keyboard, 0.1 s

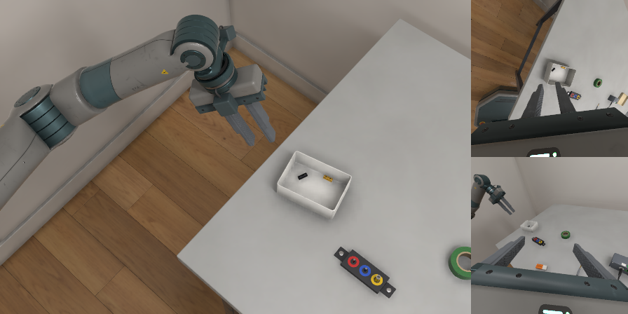R 336 909 63, -10 45 89, 94 34 -7, 128. L 0 983 546, 39 91 -17, 92 -40 -5, 32. Camera 1147, -4 89 45, 100 5 0

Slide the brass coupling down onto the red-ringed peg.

L> d18 f11 s5 i2 e3 j2
